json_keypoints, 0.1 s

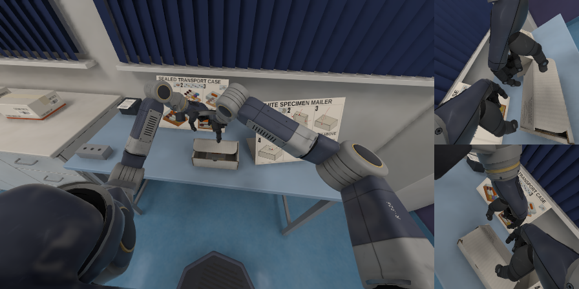R 520 175 200, 0 -1 -100, 83 56 0, 34, tips 15 13 124, 15 81 125, 6 43 74, -10 40 66, -21 39 59. L 560 256 191, 16 1 -99, -71 69 -11, 34, tips 15 -13 124, 15 -81 126, 6 -43 74, -10 -41 66, -21 -39 60. Base. Head 19 46. Camera 110 29 599, 65 23 -73, 33 -94 0
{"right": {"points": [520.4, 175.8, 320.3, 497.8, 159.9, 200.4, 542.5, 190.2, 200.2], "thumb": [15.2, 12.9, 124.4], "index": [14.9, 80.7, 125.3], "middle": [6.3, 43.3, 74.3], "ring": [-9.8, 40.3, 66.0], "little": [-21.0, 39.4, 59.2]}, "left": {"points": [540.7, 254.3, 309.3, 540.4, 274.3, 188.0, 578.9, 236.9, 193.7], "thumb": [15.1, -13.2, 124.3], "index": [15.4, -81.1, 125.7], "middle": [6.2, -43.2, 73.9], "ring": [-9.7, -40.6, 66.5], "little": [-21.3, -39.3, 60.0]}, "base": [0.0, 0.0, 0.000], "head": [0.334, 0.809]}

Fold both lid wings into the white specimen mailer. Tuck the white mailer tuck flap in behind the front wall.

{"right": {"points": [520.1, 184.0, 320.4, 493.6, 168.6, 201.3, 539.2, 197.8, 199.7], "thumb": [15.6, 12.7, 124.3], "index": [14.8, 80.3, 125.4], "middle": [6.3, 43.2, 74.3], "ring": [-9.9, 40.4, 65.7], "little": [-21.5, 39.5, 58.6]}, "left": {"points": [559.9, 248.4, 304.7, 559.8, 269.6, 183.6, 592.5, 226.8, 188.1], "thumb": [14.9, -13.1, 124.3], "index": [15.5, -81.1, 125.7], "middle": [6.2, -43.1, 73.9], "little": [-20.6, -39.1, 59.4]}, "base": [0.0, 0.2, 0.000]}
